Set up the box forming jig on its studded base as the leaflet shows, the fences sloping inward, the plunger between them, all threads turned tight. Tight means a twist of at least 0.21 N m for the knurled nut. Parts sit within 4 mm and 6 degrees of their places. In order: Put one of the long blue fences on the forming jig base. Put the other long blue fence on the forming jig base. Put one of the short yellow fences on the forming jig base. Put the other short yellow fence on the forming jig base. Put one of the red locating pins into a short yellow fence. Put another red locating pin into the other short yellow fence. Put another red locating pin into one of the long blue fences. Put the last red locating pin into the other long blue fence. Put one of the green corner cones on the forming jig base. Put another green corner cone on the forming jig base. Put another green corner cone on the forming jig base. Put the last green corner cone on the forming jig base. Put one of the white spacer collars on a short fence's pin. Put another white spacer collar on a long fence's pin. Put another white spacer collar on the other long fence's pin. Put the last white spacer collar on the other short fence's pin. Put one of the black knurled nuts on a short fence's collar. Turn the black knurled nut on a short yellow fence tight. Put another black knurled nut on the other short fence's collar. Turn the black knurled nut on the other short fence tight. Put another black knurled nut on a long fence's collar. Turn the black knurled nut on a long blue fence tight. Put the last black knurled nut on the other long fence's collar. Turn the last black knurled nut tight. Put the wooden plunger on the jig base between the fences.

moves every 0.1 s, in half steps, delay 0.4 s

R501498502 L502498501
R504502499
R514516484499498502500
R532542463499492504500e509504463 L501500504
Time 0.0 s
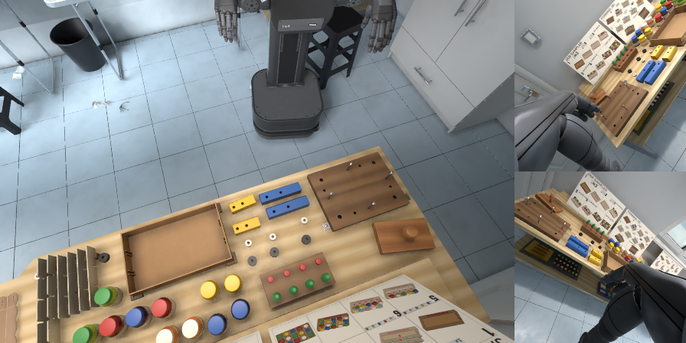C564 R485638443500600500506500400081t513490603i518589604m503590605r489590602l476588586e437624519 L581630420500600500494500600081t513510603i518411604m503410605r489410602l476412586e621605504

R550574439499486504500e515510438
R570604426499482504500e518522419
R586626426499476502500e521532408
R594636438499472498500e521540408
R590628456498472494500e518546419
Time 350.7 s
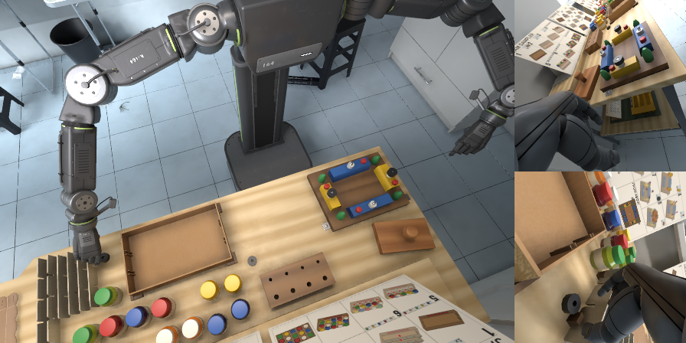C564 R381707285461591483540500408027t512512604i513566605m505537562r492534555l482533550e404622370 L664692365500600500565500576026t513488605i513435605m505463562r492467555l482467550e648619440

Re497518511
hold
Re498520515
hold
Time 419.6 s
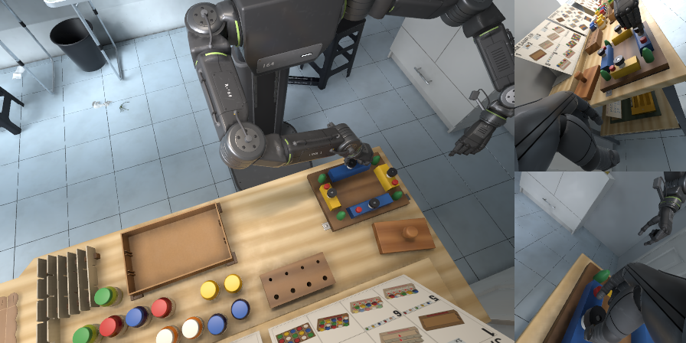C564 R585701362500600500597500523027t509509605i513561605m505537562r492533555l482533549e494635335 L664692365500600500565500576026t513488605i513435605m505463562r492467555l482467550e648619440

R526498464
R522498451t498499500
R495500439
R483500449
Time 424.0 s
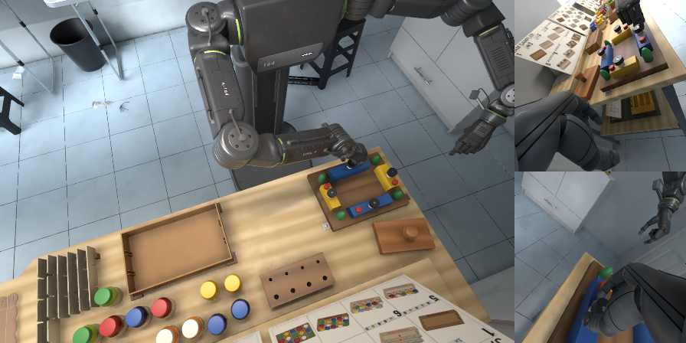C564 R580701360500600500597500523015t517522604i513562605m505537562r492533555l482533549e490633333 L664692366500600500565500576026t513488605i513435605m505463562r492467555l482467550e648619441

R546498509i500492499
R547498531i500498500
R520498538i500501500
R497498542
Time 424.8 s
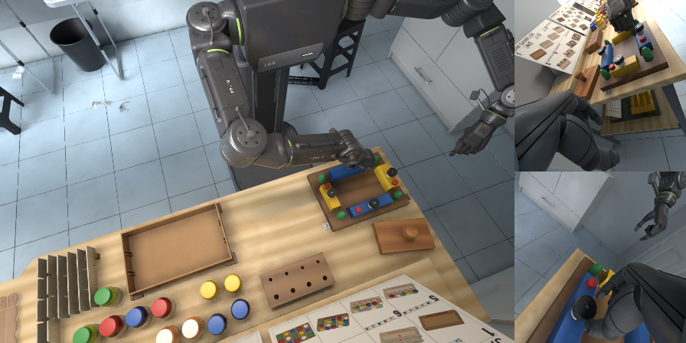C564 R584701356500600500597500523019t509517604i513560605m505537562r492533555l482533549e494631334 L665693366500600500565500576026t513488605i513435605m505463562r492467555l482467550e648619440

R469498506t509514499e475494490
R464500472t501506499
R480502456t498500500
R497502464t497498500
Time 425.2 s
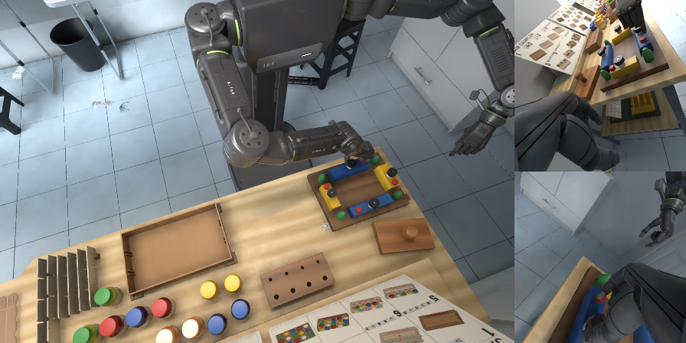C564 R586701364500600500597500523026t512510605i513561605m505537562r492533555l482533549e496633335 L664692365500600500565500576026t513488605i513435605m505463562r492467555l482467550e648619440

R501500481t498498500
hold
Rt499500500
hold
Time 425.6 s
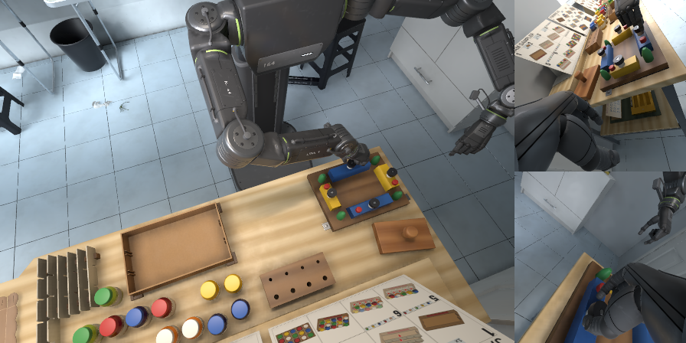C564 R581702359500600500597500523017t515519604i513561605m505537562r492533555l482533549e492632334 L664692365500600500565500576026t513488605i513435605m505463562r492467555l482467550e648619440

hold
hold
hold
hold
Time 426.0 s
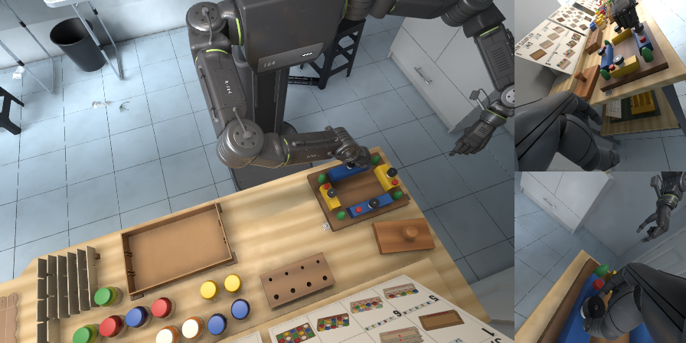C564 R582702358500600500597500523018t513518604i513561605m505537562r492533555l482533549e492631334 L664692366500600500565500576026t513488605i513435605m505463562r492467555l482467550e648619440

hold
R496500501t500504500i500495500
R496502501
Rt500504500i500495500
Rt500507499i501491498
Rt502525491i504474490m500500498r500501498l501500499
R496500501500502500500t505539480i507461478m500500497r500500497l501500498
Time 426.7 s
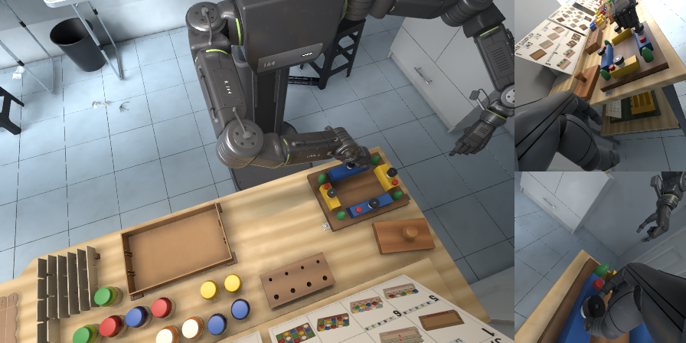C564 R582702358500600500597500523016t513520604i513559606m505537562r492533555l482533549e492631334 L664692365500600500565500576026t513488605i513435605m505463562r492467555l482467550e648619440

R496500501500516500500t507542476i509458474
R498500501500532500500t507542476i509458473m500500497r500500498l500500498
R498500501500544500500r500500498l500500498
R500500500500548500500m500500497r500500498
R500498500499548498500t511540476i508457473r500500498l500500498
R499498498499546498500
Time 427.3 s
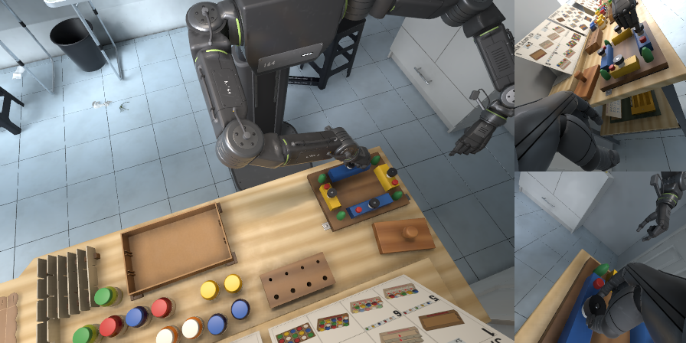C564 R582702358500600500598500520011t511524604i513558605m505537559r492533553l482533548e491632334 L664692365500600500565500576026t513488605i513435605m505463562r492467555l482467550e648619440

R498498499499536498500t515541476m500500498r500501498l500501498
R499498496498524501500
R499498496498516501500t517540476m500500498r500501498
R499498496498512501500
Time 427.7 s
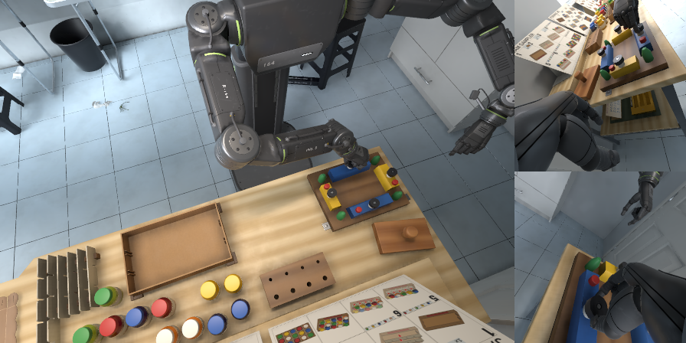C564 R582702358500600500600500493010t506524603i514557605m505537556r492533550l482533546e490638335 L664692366500600500565500576026t513488605i513435605m505463562r492467555l482467550e648619440

R497498497500512500500t517541475i507458474m500501498r500501499l500501499
R498498499500512500500
R498498499500512500500t517541474r499501499
R498498499498512501500
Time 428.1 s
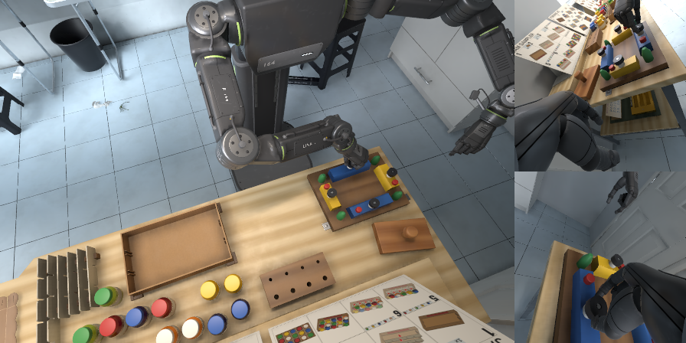C564 R582702358500600500597500476010t505524603i515557605m505537554r492534548l482534544e490642337 L664692366500600500565500576026t513488605i513435605m505463562r492467555l482467550e648619440

R499498498498512501500e507500502
R499498498500512500500t518541474r500501500
R499498498500514500500
R498498499500514500500
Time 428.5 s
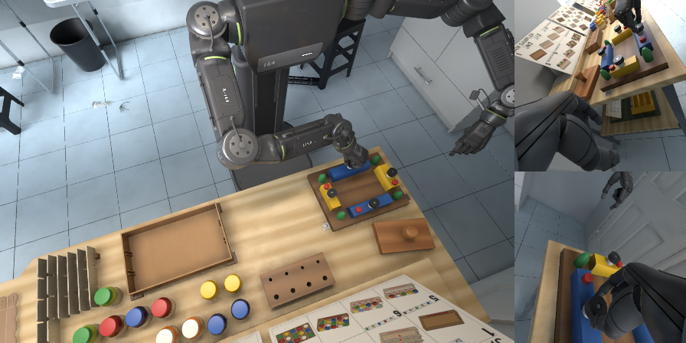C564 R582702358500600501595500470011t506524603i515557605m505538552r492535547l482535543e490644337 L664692366500600500565500576026t513488605i513435605m505463562r492467555l482467550e648619440

R498498499500514500500
R498498501500496500500t518542473i508458475
hold
hold
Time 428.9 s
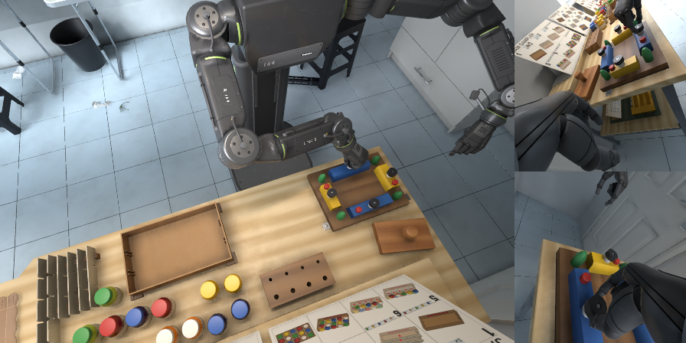C564 R582702358500600500593500463011t507524603i515558605m505538552r491536547l482535543e490644338 L664692366500600500565500576026t513488605i513435605m505463562r492467555l482467550e648619440

hold
hold
Rt512528488i504472489 L483498482500494500500
Rt502505499i500495499 L469498459500486500500
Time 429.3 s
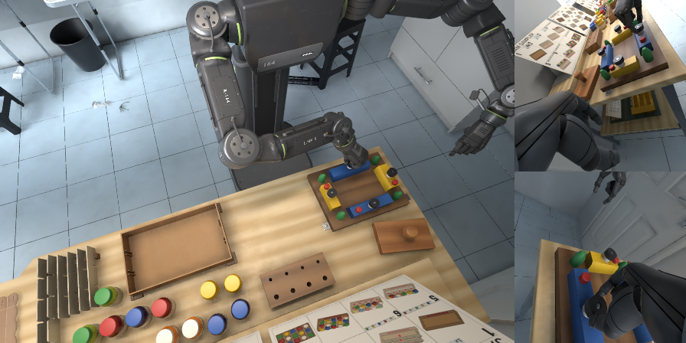C564 R582702358500600501593500463011t508524604i514558605m505538552r491536547l482535543e490645338 L664692365500600500565500576026t513488605i513435605m505463562r492467555l482467550e648619440

Rt498499500i501501500 L449498433500476500500
Rt498499500i501502500 L437498417500470500500
Rt500499499i502502500 L426498406498466501500
R499500502t501498499i501502500 L421498396498464499500e495494439
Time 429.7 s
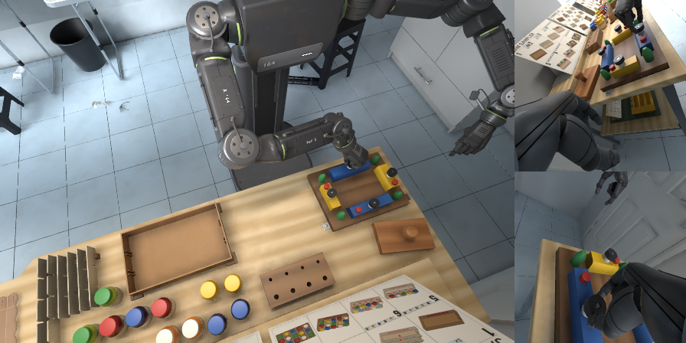C564 R581702358500600500593500464011t511524604i512557605m505538552r491536547l482535543e490644338 L664692365500600500564500577026t513488605i513435605m505463562r492467555l482467550e648619440

Rt502491500i500508501m500499503r500499502l500499502 L418498393498462499500e491488426
Rt503489500i499508500m500498506r500498503l500499503 L418496391498462499500e485480411
Rt503493501i499505500m500499507r500498506l501498505 L418496393498462501500e478474398
R496496501t502498501i499500500m500500505l500499503 L418496393498464501500e468470393
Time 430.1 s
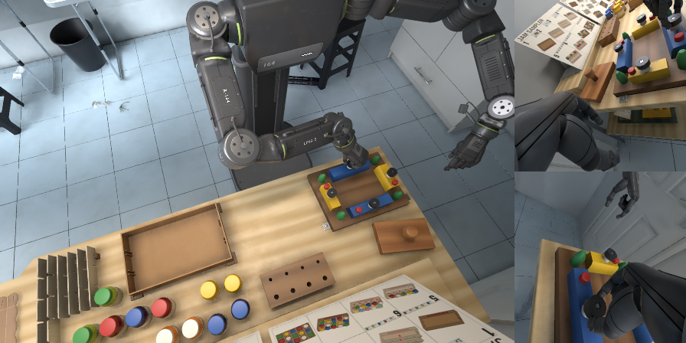C564 R582702358500600500593500463016t508521604i513561605m505538552r491536547l482535543e490645338 L654693351500600501550499586026t513488605i513435605m505463562r492467555l482467550e648619434

R496482501i500497500m500500504r500500503l500500502 L418498393498464499500e458480387
R489466499t501502500m500500503r500500502l500500501e499492496 L420496393498462499500e451494393
R464462491r500500502l501500501e468476481 L423498396498464499500e447508400
R434466478l501500501e436472475 L428498405498466499500
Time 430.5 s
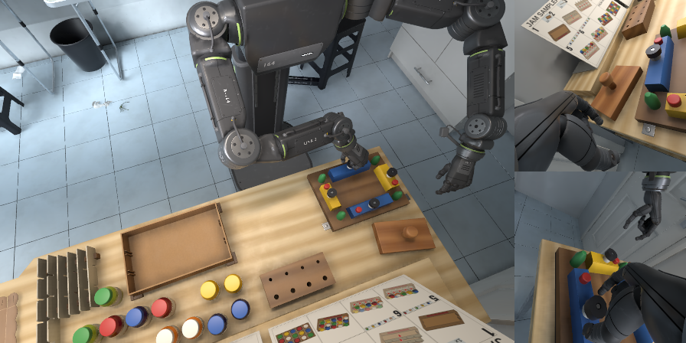C564 R582702358500600501593500463028t511512604i513568605m505536558r492534550l482534546e490645338 L640693331500600501529499596026t513488605i513435605m505463562r492467555l482467550e645616419

R407476468l500500501e409470474 L438498421499472498500
R391484462r500500501l500500501e392474481 L453498440499478498500
R384490460e381474488 L473498466498486499500
R384492460e377474497 L488498487
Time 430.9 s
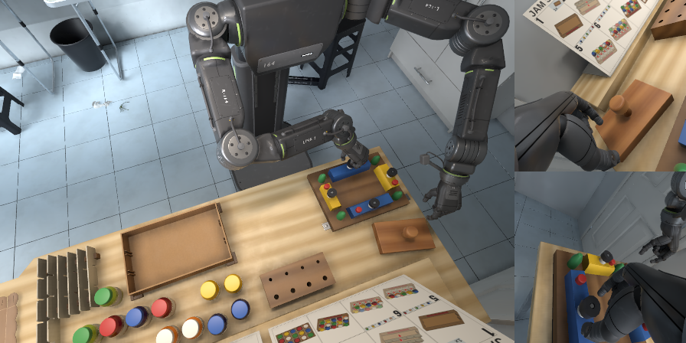C564 R580698358500600500593500463026t512513604i513566605m505536562r492534554l482533548e488643337 L627693312499600500507500600026t513488605i513435605m505463562r492467555l482467550e637614401

R384494460e375470506
R382494460e376466516
R382496458e374464525
R382496460e381462533
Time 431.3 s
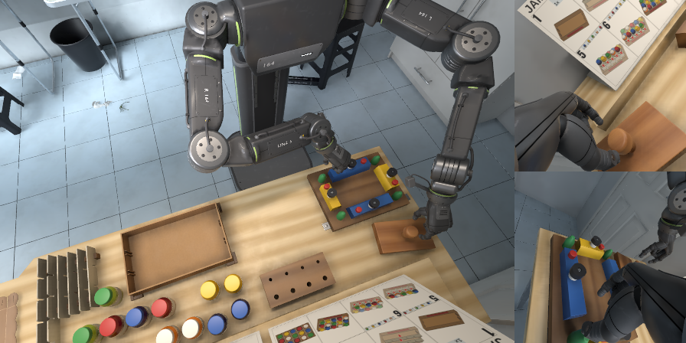C564 R562694351501600500593499463025t513513604i513566605m505536562r492534555l482533549e470638333 L618693300500600500493500600026t513488605i513435605m505463562r492467555l482467550e629615390

R389496463e390462539
R398494465e403460542
R416496470
R436496477
